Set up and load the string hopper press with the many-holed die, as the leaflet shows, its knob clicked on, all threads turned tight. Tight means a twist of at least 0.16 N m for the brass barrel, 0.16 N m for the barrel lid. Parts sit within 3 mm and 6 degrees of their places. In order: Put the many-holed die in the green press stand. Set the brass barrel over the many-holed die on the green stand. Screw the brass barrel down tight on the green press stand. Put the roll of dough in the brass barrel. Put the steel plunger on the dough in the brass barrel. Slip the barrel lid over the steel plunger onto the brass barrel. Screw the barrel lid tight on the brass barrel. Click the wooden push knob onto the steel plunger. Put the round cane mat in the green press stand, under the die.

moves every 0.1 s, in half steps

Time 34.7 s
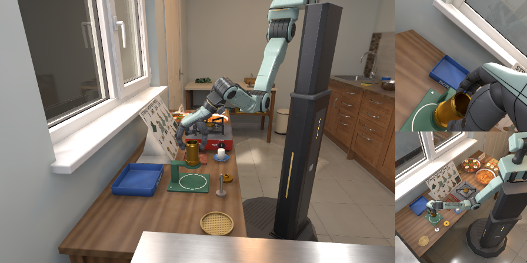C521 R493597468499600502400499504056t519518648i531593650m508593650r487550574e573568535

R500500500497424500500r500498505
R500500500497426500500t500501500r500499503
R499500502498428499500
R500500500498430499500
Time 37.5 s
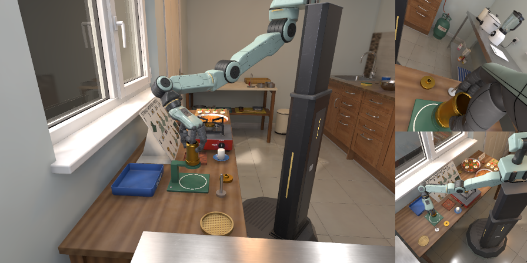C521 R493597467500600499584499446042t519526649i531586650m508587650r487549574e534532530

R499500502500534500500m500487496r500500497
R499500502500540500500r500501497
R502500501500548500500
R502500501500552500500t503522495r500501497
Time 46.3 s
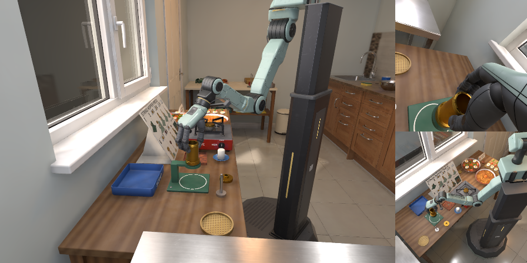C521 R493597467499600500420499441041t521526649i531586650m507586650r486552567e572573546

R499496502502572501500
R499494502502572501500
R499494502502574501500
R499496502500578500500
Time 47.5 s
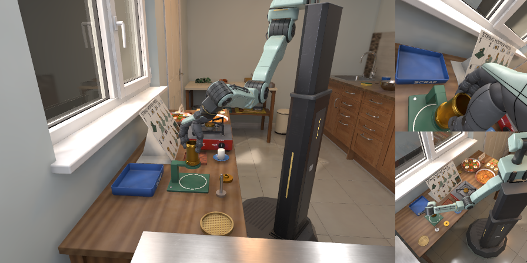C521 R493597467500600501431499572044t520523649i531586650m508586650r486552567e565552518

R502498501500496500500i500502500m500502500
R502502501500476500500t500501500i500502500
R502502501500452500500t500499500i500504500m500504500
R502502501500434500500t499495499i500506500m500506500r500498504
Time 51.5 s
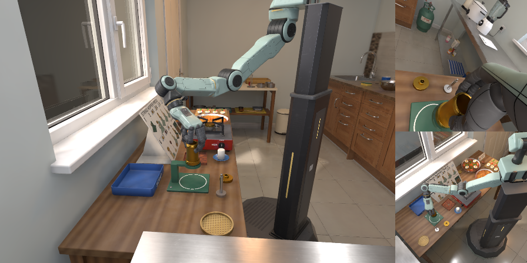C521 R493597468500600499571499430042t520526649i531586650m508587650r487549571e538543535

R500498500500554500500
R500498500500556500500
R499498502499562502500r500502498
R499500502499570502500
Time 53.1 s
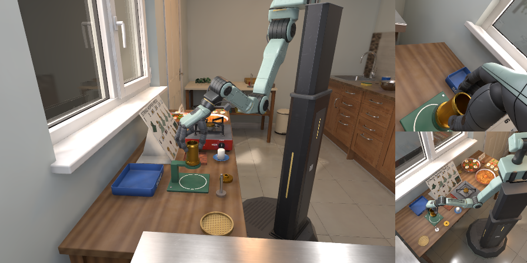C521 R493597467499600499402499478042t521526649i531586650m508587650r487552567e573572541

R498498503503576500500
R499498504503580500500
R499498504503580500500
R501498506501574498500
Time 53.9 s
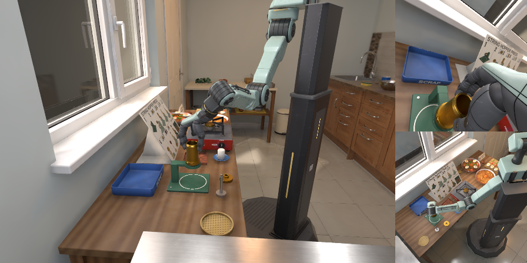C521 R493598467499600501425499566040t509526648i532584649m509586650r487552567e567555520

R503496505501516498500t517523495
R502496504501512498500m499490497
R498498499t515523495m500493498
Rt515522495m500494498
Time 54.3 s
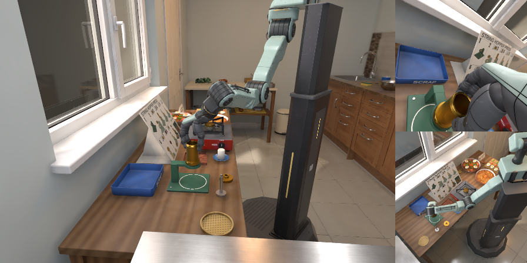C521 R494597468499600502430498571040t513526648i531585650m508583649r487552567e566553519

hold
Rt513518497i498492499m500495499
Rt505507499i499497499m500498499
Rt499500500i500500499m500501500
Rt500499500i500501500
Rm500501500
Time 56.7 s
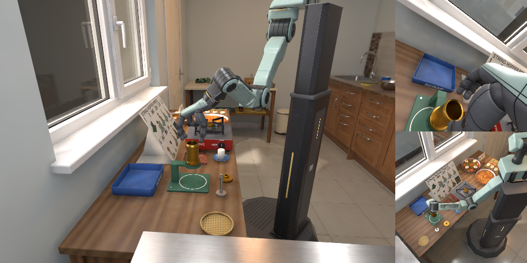C521 R493587467499600501410499544058t519517648i531595650m508595650r487548580e569559524

R502492504498492503500
R505486509496482505500t501506500i499497500m500498500r500500499
R512486517494476508500t501501500i499499500m500499500r500501500
R514488524494472511500t501504500i499498500m500498500r500500499
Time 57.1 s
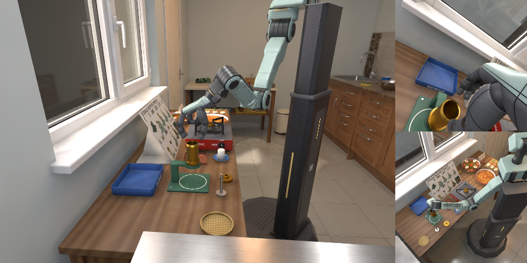C521 R494585469496600498406496533054t519521648i531593650m508594650r487548579e572564529

R518494529495470513500t500499500r500500501
R519500530496470515500
R521506532496468515500i501500500
R521508532498468516500
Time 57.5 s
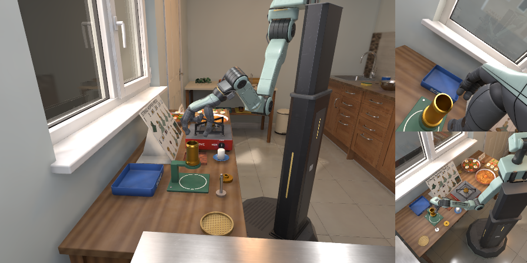C521 R498585475486599493401486510054t519520648i530592650m508593649r487548580e580575542

R519510530499470517500
R519510530499470517500
R521512529501470518500
R521512529502470520500
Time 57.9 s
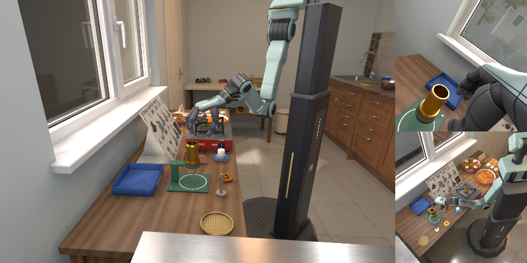C521 R502587482474596488405473486054t519520648i531592650m508593649r487548580e590582557

R519512530504470518500
R519512530506470518500
R519514530509470517500
R518514529510472516500
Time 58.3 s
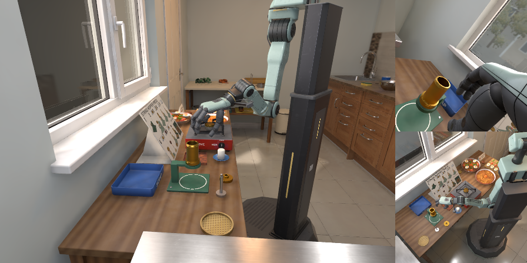C521 R506589488464592486415462463054t519520648i531592650m508593649r487548580e599586571

R519512528512472514500
R521512529512470514500
R519512530515470514500
R518512529517472511500
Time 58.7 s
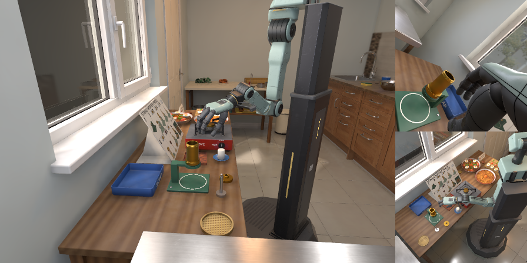C521 R511592495457589487431458441054t519520648i531592650m508593649r487548580e607587581

R518512529518472509500
R518514529519470508500
R518512529519470505500
R518512529519472505500
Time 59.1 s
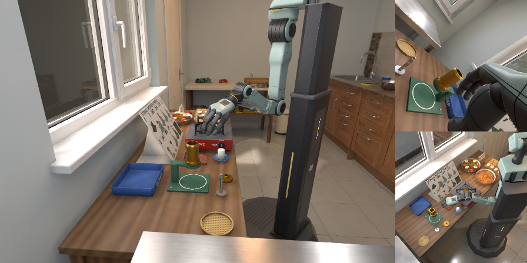C521 R515594501454588489449464422054t519520648i531592650m508593649r487548580e612587586

R518510529520472503500
R518512529522470502500
R518512529520470500500
R518512529520470498500
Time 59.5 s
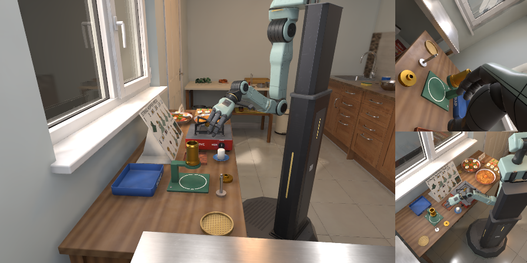C521 R519597508454589492470476408054t519520648i531592650m508593649r487548580e614587587

R517512531520470498500
R517512531517470498500
R517514531515468497500
R515516530515468497500
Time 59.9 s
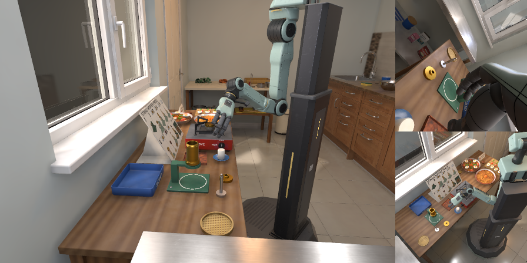C521 R523600515457590493493489401054t519520648i531592650m508593649r487548580e613587585

R515518530512468497500
R515520530511466496500
R515524527510466497500
R511528524508466499500
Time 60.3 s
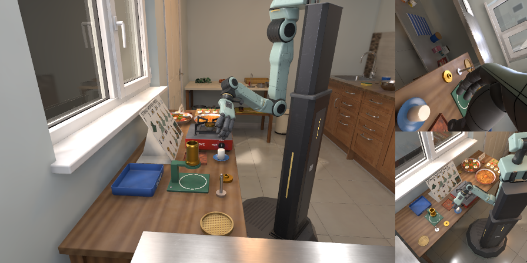C521 R527604521460591490519497402054t519520648i531592650m508593649r487548580e612587584

R510532523506466499500
R508532519502466501500
R506534515500466503500
R503532510502470501500
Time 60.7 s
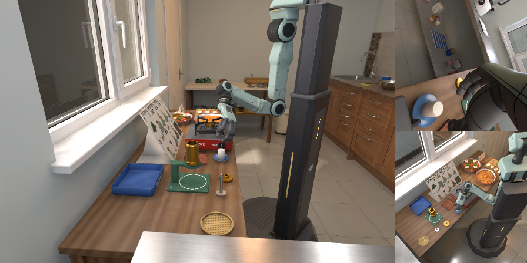C521 R529612525463591481545499411054t519520648i531592650m508593649r487548580e610587583

R502532504502480501500
R499530502500488500500
R500518500
hold
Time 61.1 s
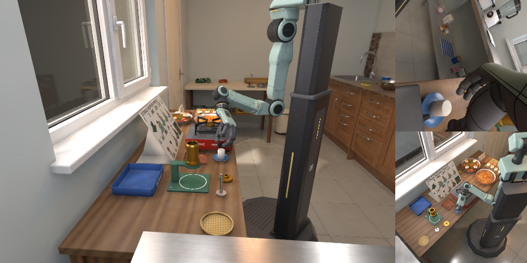C521 R529617525465591477554500416054t519520648i531592650m508593649r487548580e608587582

hold
hold
R500514500
R500530500t500501500i500498500m500499500
R502538501t500505500i500495500m500495500
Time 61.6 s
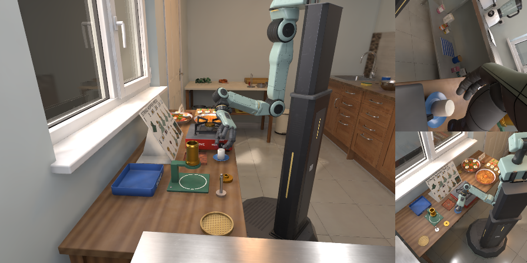C521 R529621525465591477554500416054t519520648i531592650m508592649r487548580e609587583

R502540501t500508500i500492500m500492500
R500534500t500511500i500490500m500490500
R500526500t500510500i500489500m500489500
R500514500t500510500i500495500m500494500
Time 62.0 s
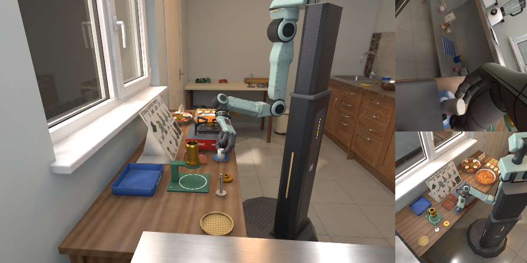C521 R529628525465591477554500416032t519530648i531581650m508581650r487548580e611587583

Rt500502500i500495500m500496500
R500500500i499498500m500499500r500500499
Rt501502499i499497499m500498499r500500497
Ri499499499m500499499r500500496
Rt501505499i500496499m500497499r500500496
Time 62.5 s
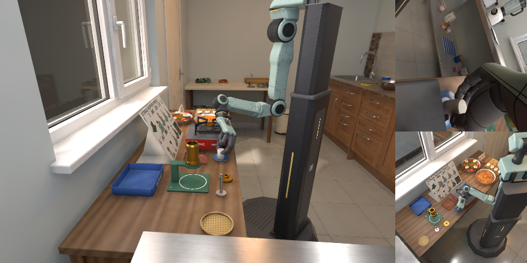C521 R529629525465591477554500416029t519531649i531579650m508579649r487548577e611587583

Rr500500496
hold
Rm500498500r500501498
hold
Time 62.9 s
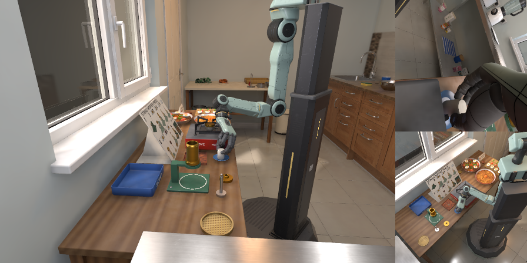C521 R529629525465591477554500416027t520532648i531578650m508578650r487549573e611587583

R500496500
R500478500
R498454499
R496432492
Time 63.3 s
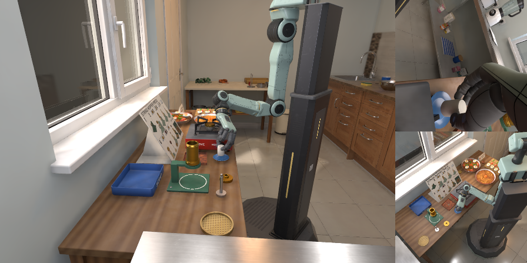C521 R529622525465591477554500416027t520532648i531578650m508578650r487549573e610587583

R489420481
R480418467
R472420455500500500500
R464430442
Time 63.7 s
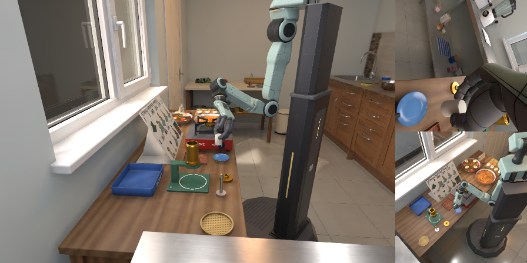C521 R524604517464591478554500416027t520532648i531577650m508578650r487549573e599587579

R461440434
R457446428
R456450427
R457450425
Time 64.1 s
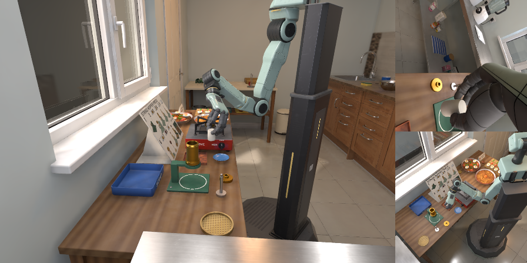C521 R514592501465591478554500416027t520532648i531577650m508578650r487549573e582583570

R458450427
R457450428
R456450427
R457450425
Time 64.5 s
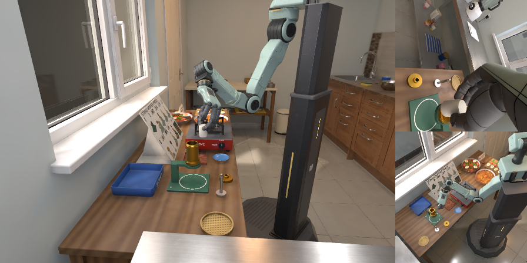C521 R504581484465591478554500416027t520532648i531577650m508578650r487549573e567575558

R456454427
R459464430
R463478438
R476504459
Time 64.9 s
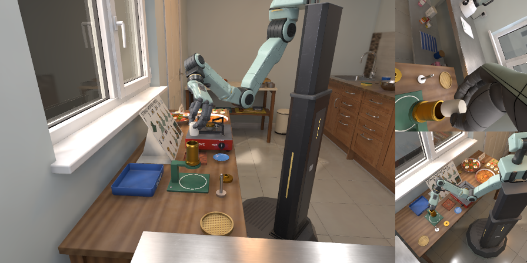C521 R495574469465591478554500416027t520532648i531577650m508578650r487549573e556566547

R488526480
R495522496
hold
R502500501500500500500
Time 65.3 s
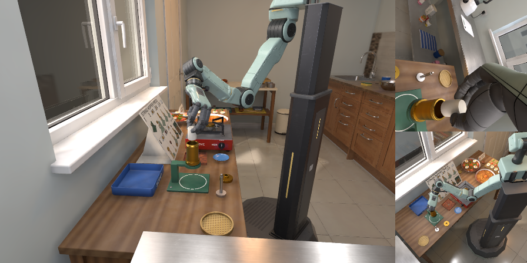C521 R494578468465591477554500416027t520532648i531577650m508578650r487549573e556565547

hold
R500502500
R500512503500500503500
R502520504502500504500t499504499i499498500r500500499
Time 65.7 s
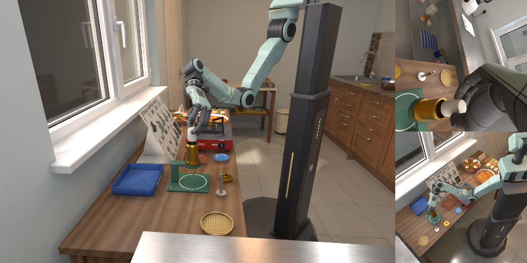C521 R494580468464591478554501416027t520532648i531577650m508578650r487549573e556566547

R502518501
R501514498502500501500
R500514500
R500516500
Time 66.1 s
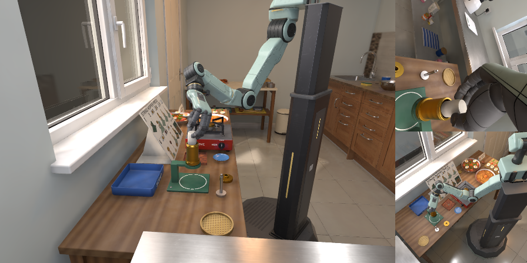C521 R494584468463591479554502416026t519533648i531578650m508578650r487549572e558567547

R500518503
R502518501
R500518500
R500514500t500503500
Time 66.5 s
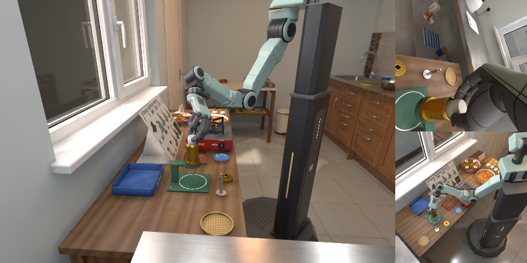C521 R494588468463591479554502416026t519533648i530577650m508578650r487549572e559568548

R500508500t500501500i500499500m500499500
Rt500499500i500501500m500501500
hold
Ri500502500m500502500
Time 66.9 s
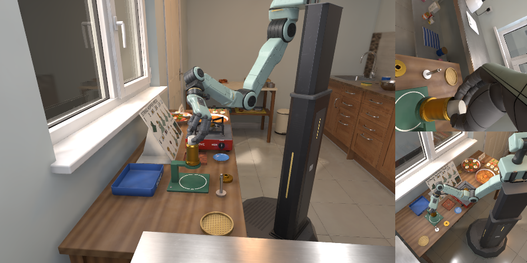C521 R495588468463591479554502416028t519531648i530577650m508579650r487549572e559568548

Rt500499500i500503500
Rt500497500i500505501m500503500
Rt500493500i500512500m500507500r500500502
Rt501494500i501514500m500508500r500499505
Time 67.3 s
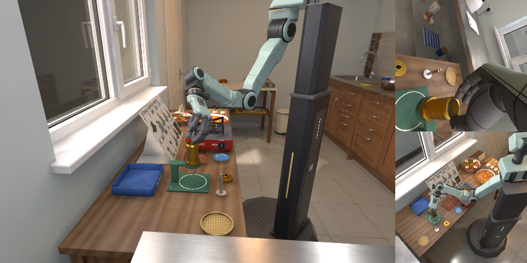C521 R494588468463591479554502416039t519527648i530585650m508584650r487549573e559568548

Rr500499506
Ri500501500m500502500
R502494501t500504500i500498500m500498500r500500503
R502478501498504499500t500506500i500495500m500495500
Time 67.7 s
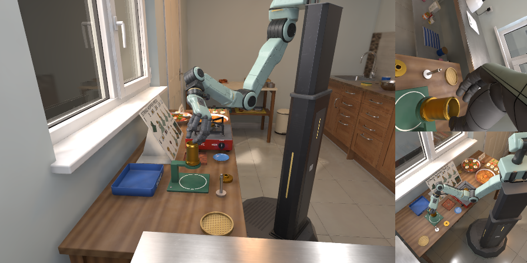C521 R495587468463591479554502416043t519526648i531589650m508587650r487548579e559568548

R505464497500508497500t500505500i500493500m500495500
R522474482498516493500t500504500i500496500m500495500
R543490468493524492500t500503500i500496500m500496500
R554510464487526495500i500496500
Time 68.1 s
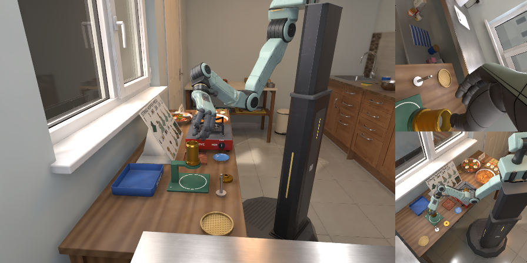C521 R501583463464591481541497409031t520531648i531583650m508580650r487548579e562569547

R554524464481526495500i500498500m500498499r500500499
R551532464479526491500t500499500m500499500r500500501
R550532465479524488500t500499500
R546530467485522483500t500503500i500498500m500498500r500500499
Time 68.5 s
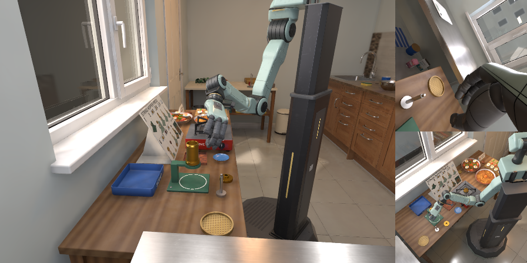C521 R512590455467591474522481404030t519531648i531581650m508579650r487548580e575577552

R540530468492522478500t500501500i500499500m500501500r500500499
R533530470500520474500t500501500m500500499
R527532475505518474500i500499500m500501500r500500501
R518532481510518475500
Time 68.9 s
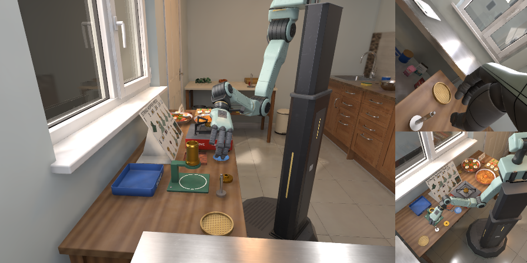C521 R520597449482596479502479402028t520533648i531580650m508579649r487548579e579578550

R513536487513516474500
R507534491514514475500
R502530494515512481500
R500530497510508487500
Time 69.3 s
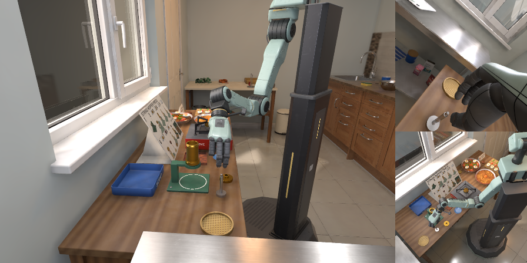C521 R521605447497600491489490401028t520533648i531579650m508579650r487548580e576575546

R498528499506506492500
R500518500
hold
hold
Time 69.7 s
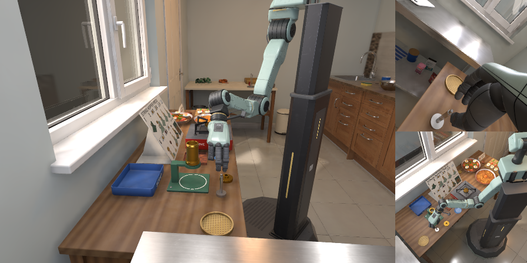C521 R521608447499600493487493401028t520533648i531579650m508579650r487548580e575574545

hold
R500516500
R500532500t500501500i500499500m500499500
R502542501t500504500i500496500m500495500
R502544501
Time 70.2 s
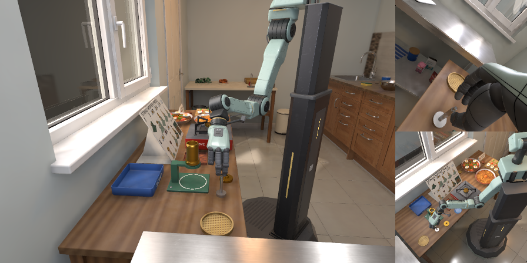C521 R522614447499600493487493401025t520534648i531578650m508578650r487548580e576575546

R500538500t500504500i500496500m500495500
R500528500t500504500i500496500m500495500
R500514500i500496500m500495500
Rt500504500i500496500m500495500
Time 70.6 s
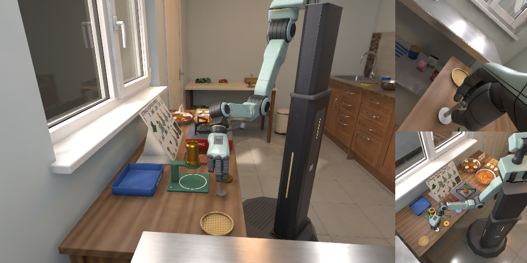C521 R522620447499600493487493401014t520539648i531573650m508571650r487548580e577576546

Rt500504500i500496500m500495500
Rt500504500i500496500m500495500
Rt499504500i500495500m500495500
Rt499504500i500495500m500495500
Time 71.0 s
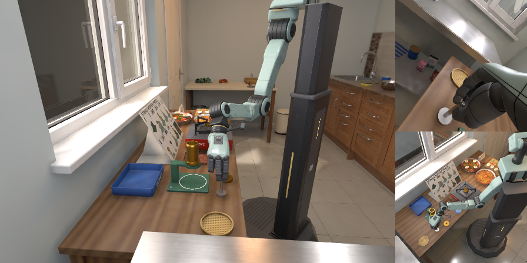C521 R522620447499600493487492401005t520543649i531568650m508566650r487548580e577576547

Rt499500500i500499500m500499500
Rt501504498i499499499m500498498r500500499
Rt501508497i499498498m500497497r500500496
Rt501509497i499497498
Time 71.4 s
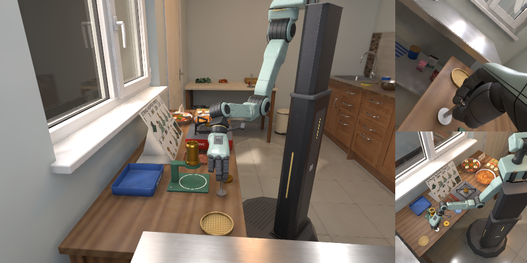C521 R522620447499600493487493401003t520544648i531567650m508564649r487548578e577576547

R500494500i499496499r500500496
R500474500r500500497
R500448500r500500497
R499426502r500500497
